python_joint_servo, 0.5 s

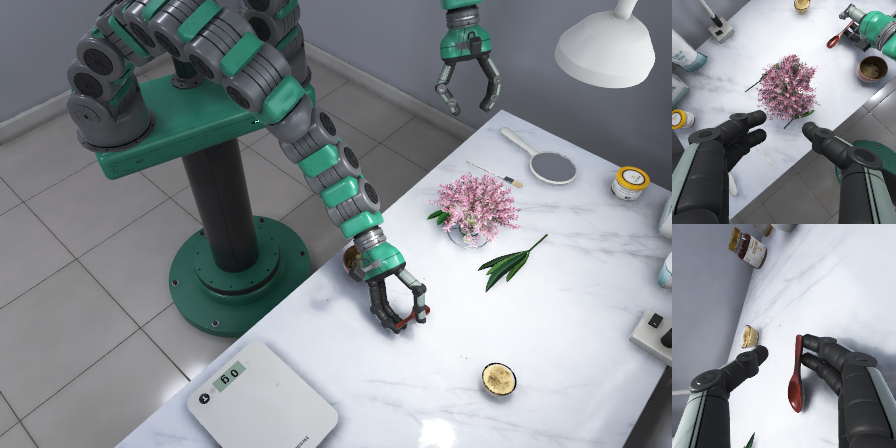R joints -49 18 16 22 44 -14 108, 817 123 47, 87 1 -49, -42 -51 -75, 35, tips 0 -26 146, 12 26 147, -12 26 147. L joints 35 2 -7 28 47 16 3, 575 406 264, 50 -7 -86, -42 -89 -17, 39, tips 0 29 145, 12 -27 147, -12 -27 147. Camera 1165 -220 891, -56 31 -77, 48 87 0
right.servo_j([-0.860, 0.322, 0.284, 0.379, 0.760, -0.236, 1.880])
right.gripper.move(0.035)
right.move_thumb(0.000, -0.026, 0.146)
right.move_index(0.012, 0.026, 0.147)
right.move_middle(-0.012, 0.026, 0.147)
left.servo_j([0.618, 0.041, -0.121, 0.481, 0.813, 0.271, 0.056])
left.gripper.move(0.039)
left.move_thumb(0.000, 0.029, 0.145)
left.move_index(0.012, -0.027, 0.147)
left.move_middle(-0.012, -0.027, 0.147)

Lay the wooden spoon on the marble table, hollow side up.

right.servo_j([-0.827, 0.316, 0.254, 0.395, 0.757, -0.244, 1.928])
right.gripper.move(0.036)
right.move_thumb(0.000, -0.027, 0.146)
right.move_middle(-0.012, 0.027, 0.147)
left.gripper.move(0.040)
